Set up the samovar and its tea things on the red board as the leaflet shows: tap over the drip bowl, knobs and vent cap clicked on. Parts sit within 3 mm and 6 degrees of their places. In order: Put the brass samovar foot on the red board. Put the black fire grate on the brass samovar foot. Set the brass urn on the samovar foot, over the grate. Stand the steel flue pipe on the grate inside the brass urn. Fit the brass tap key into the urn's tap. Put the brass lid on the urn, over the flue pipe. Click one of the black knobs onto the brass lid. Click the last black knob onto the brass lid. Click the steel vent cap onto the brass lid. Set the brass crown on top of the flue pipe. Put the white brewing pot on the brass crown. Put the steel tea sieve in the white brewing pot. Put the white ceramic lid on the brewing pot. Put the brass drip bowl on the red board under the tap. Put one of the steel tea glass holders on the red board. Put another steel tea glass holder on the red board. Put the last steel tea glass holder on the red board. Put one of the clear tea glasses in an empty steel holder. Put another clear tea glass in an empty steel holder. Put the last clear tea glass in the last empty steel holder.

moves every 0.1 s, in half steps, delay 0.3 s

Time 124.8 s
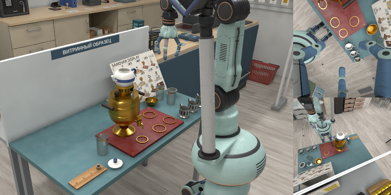C527 R531619610500600500522500598084t500450646i543525646m457525647e587551543

B489477500
B491480500
B493484500
B494488500
B496493500
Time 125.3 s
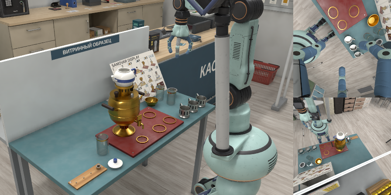C527 R545619617500600500522500598084t500450646i543525646m457525647e600551549

hold
hold
hold
hold
hold
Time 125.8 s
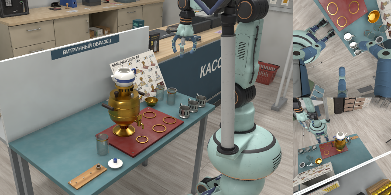C527 R548619618500600500522500598084t500450646i543525646m457525647e604551551

R500514516500498500500
R499532534
R500552554500496500500
R501562568500494500500
R500570577500494500500
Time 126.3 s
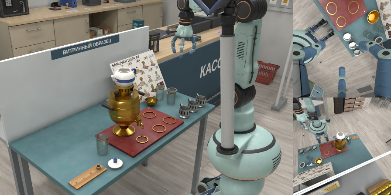C527 R548622622500600500521500598084t500450646i543525646m457525647e601551553

R500572580503494500500
R500574580503492500500
R501572578500492500500
R501572578501494502500
R501574578503494500500
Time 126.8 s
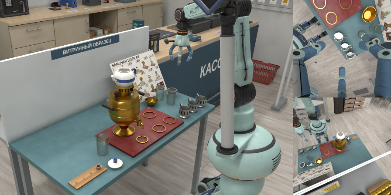C527 R548641642500600499515501599084t500450646i543525646m457525647e590554570

R500572577503492500500
R500572580503492500500
R500574580503494500500
R500574580503494500500
R500572580502492499500
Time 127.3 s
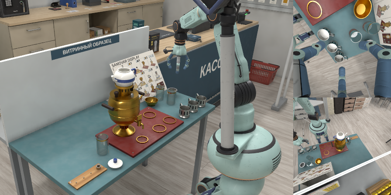C527 R549661664499600499508501600084t500450646i543525646m457525647e581563591

R500572580502492499500
R500572580501494502500
R500574577501494502500
R500574577503494500500
R500570577503494500500
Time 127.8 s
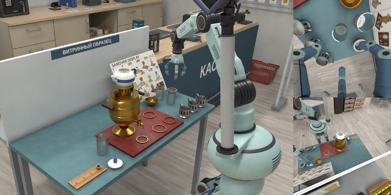C527 R549682686500600499502501600084t500450646i543525646m457525647e576580613

R498564565503494500500
R499558550503494500500
R501548530
R500536513
R498522504501500502500
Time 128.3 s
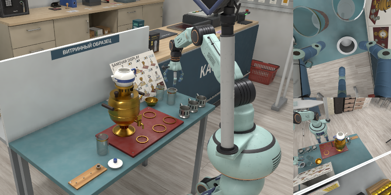C527 R549700704500600499496501600084t500450646i543525646m457525647e574602629

hold
hold
hold
hold
hold
hold
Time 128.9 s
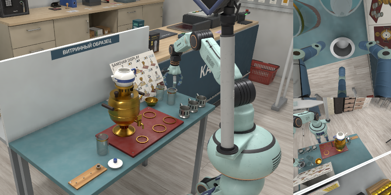C527 R549706706499600500496500600084t500450646i543525646m457525647e574606631

hold
R497512500t500502500i497499500m503499500
R497526500t500506500i492496500m508496500
R498534501t500502500i498499500m502499500
R500534500t500506499i493496499m507496499
R500530500t500499500i502501500m498501500
R500522500t500499500
R500512500
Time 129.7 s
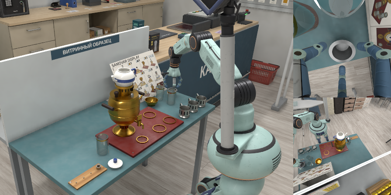C527 R549711706499600500496500600075t500454646i539523646m461522647e573609632

hold
hold
Rt500505500i496497500m504497500
hold
Rt500505500i496498500m504497500
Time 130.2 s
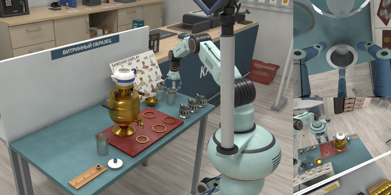C527 R549715706499600500496500600077t500454646i540523646m460523647e573611633

Rt500505500i496498500m505498500
Rt500505500i496498500m505498500
Rt500505500i496498500m505498500
Rt500504500i496498500m504497500
Rt500504500i496498500m504497500
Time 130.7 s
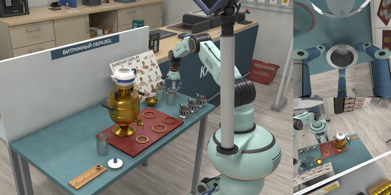C527 R549715706499600500496500600062t500462646i535520647m466520647e573611633

Rt500504500i496497500m504497500
Rt500501500i498499500m502499500
Rt500503499i494497498m506497498
Rt500506498i491495497m509495497
hold
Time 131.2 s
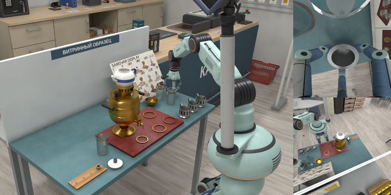C527 R549715706499600500496500600054t500466647i531518647m470517647e573611633

hold
hold
R500496500
R500482500
R500464500
R500442500
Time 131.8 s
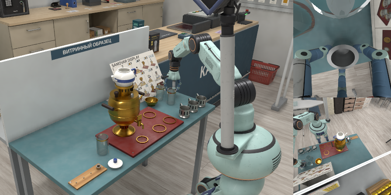C527 R549715706499600500496500600052t500467646i530518646m471517646e573611633

R497424497
R492424486
R482432471
R472438453
R464436439
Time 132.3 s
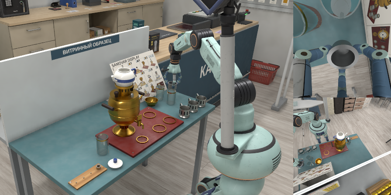C527 R548699704499600500496500600052t500467646i530518646m471517646e574601628

R458432431500500500500
R455432428
R457432430
R457432430500500500500
R457432427
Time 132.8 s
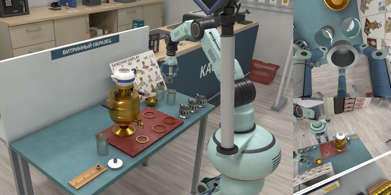C527 R538681688499600501496499600052t500467646i530518646m471517646e572584614

R457432427m509497497
R455430428499498498500
R455432428
R455432428500500500500
R458434429
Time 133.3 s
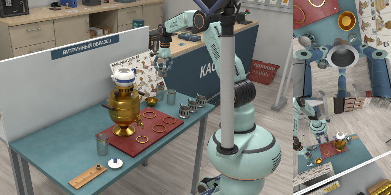C527 R526662668500600502495498600052t500467646i530517646m471517646e571571598

R457432427
R457434430500500500500
R455432428
R455432428
R455432428
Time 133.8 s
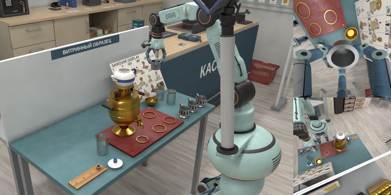C527 R513643648500600503495497600052t500467646i530517646m471517646e573563585

R455436428
R453440422500498500500
R452450421
R449460418500500500500
R446470413
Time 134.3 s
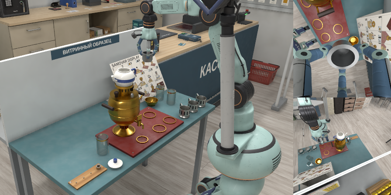C527 R501625627500600503495497600052t500467646i530517646m471517646e573561576

R445480409m507496498
R445490409500500500500
R445496409
R446500413
R455500428
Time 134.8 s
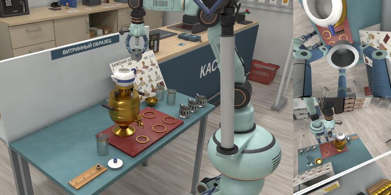C527 R486617603501600504495496600052t500467646i530517646m471517646e567562571

R466502445
R481512467
R489520483
R495514494
hold
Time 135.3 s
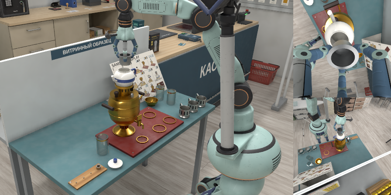C527 R475618585501600504495496600052t500467646i530517646m471517646e560565567

hold
hold
R503510500501500502500
R504518499504500502500
R504518499
R502518499
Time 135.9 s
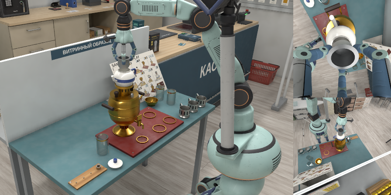C527 R474620585500600504495496600052t500467646i530517646m471517646e560564566

R500518500
R500516500
R500516500
R500516500
hold
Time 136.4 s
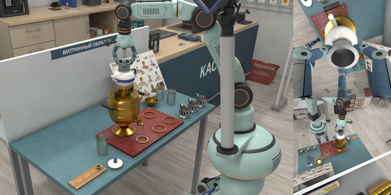C527 R475626584500600506495494600052t500467646i530517646m471517646e561564566

hold
hold
R500506500
R500512500t500503500i494497499m506498499
R500510500t500501500i498499500m502499500
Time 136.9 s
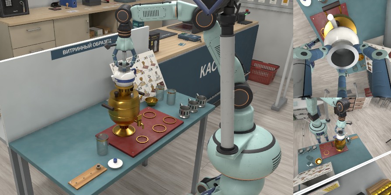C527 R475628584500600506495494600052t500467646i530517646m471517646e561564566

Rt500499500i501501500m499500500
R500504500t500497500i503501500m497501500
R500506500t500495500i504502500m496502500
R500508500t500485500i511506500m489507500
R500508500t500484500
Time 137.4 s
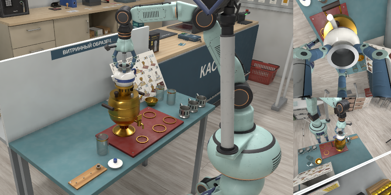C527 R475630584500600506495494600055t500466646i532518646m469517647e561564566

R500506500t500490500
Rt500499500i502501500
R500502500
R500498500
R500480500
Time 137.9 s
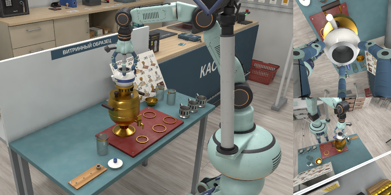C527 R475632584500600506495494600081t500450646i542524646m459524647e561564566

R500462497t500506500i495497500m505497500
R501464492t500512500i489494500m510494500
R499476483t500512500m510494500
R496490463t500512500i489494500m510494500
R494496438497500500500t500512500i489494500m510494500
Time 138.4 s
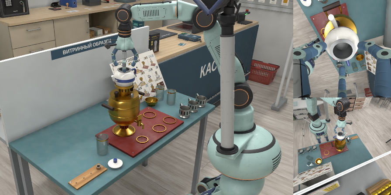C527 R475626583499600506495494600070t500457646i538521647m463522647e562564566

R494500415t500502499i497498499m503498499
R492506401497500500500t500505499i493496498m508496498
R493520398t500501500i499499500m501499500
R492538401497500500500t500505500i495497499m505497499
R492560417496500501500t500502501i499499501m501499501
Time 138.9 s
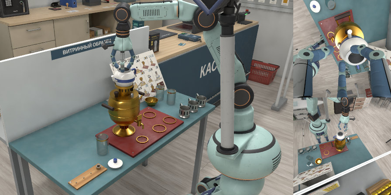C527 R473625565500600505495495600043t500470646i525515646m474515646e561563561

R495580433t500501500i498499500m503499500
R496592447497500500500t500499501i501501501m499501501
R497598454t500503499i496498499m503498499
R495600458t500501500i500500501m499500500
R497600458496500501500
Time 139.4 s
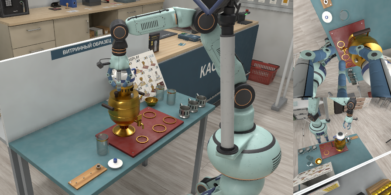C527 R471643543500600503495497600036t500474646i522513646m478513646e556565555

R496598460t500499501m499501501
R497600458
R497600458
R497600458
R496598460
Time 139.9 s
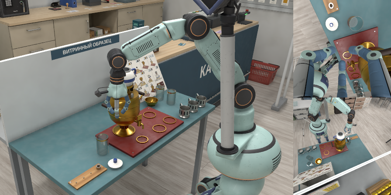C527 R470671532500600501495499600036t500474647i522513647m477513647e547572550

R496596460498498501500
R496592463
R498586468498500501500
R499568480
R499544493
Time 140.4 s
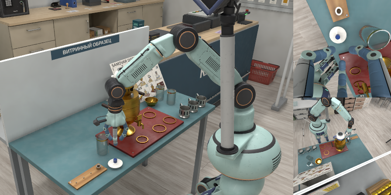C527 R469698520500600501494499600036t500474647i522513647m478513647e536584543

R500522500498500501500
hold
R500500500
hold
R500504500t500505500i496498500m504497500
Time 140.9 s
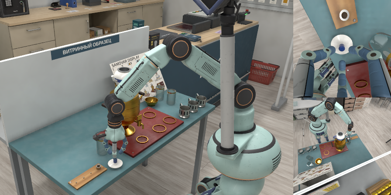C527 R469709518500600500495500600036t500474647i522513647m478513647e531590541

R502518499t500505498i494497498m505497498
R500534497t500505500i495497500m504498500
R499538498t500505500i496497500m504498500
R499530498i497498501
R500516500t500505500i495497500m504498500
Rt500505500i495497500m504498500
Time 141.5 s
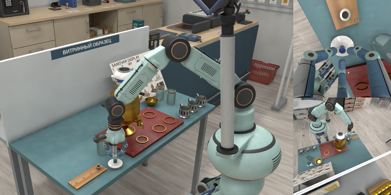C527 R469714517500600500495500600025t500480646i517510646m482511646e529593540

Rt500505500i495497499m504498500
Rt500501500i498499499m500499500
R502502499t500505497i492496495m506496496
Rt500510495i486492492m512493493
R500498500t500513493i483490489m516491490
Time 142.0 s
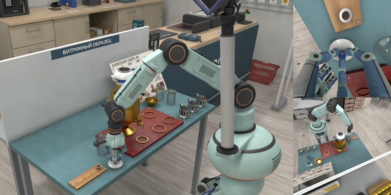C527 R469717517500600500495500600015t500485647i513507647m486509647e528594540

R500482500500502500500t500510495i486492492m513492493
R500466500t500508496i489493494m511494495
R501458504
R500454510
R501442520m511494494
